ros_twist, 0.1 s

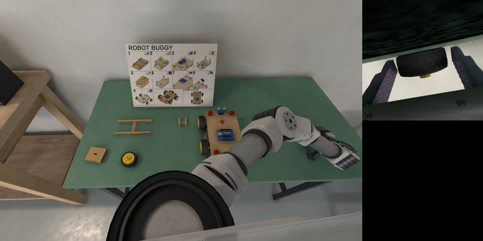R 581 -632 17, 90 -12 -41, 13 99 0, 75. Base. Head -7 54. Camera 242 -9 634, 58 -7 -81, -13 -99 0

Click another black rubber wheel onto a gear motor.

twist: {linear: {x: 0.000, y: 0.000, z: 0.000}, angular: {x: 0.00, y: 0.00, z: 0.00}}
gripper: {position: 0.035}
cmd_vel: {linear: {x: 0.000, y: 0.000}, angular: {z: 0.00}}
head: {pan: 0.00, tilt: 0.00}
